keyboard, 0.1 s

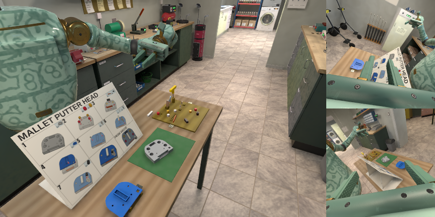R -590 191 276, 86 26 43, 40 14 -90, 110. L -88 227 646, -50 27 -83, -87 -15 48, 30. Base. Camera 622, -1 56 83, 100 1 0

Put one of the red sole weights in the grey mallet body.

L> d2 f12 w11 i6 q3 j2
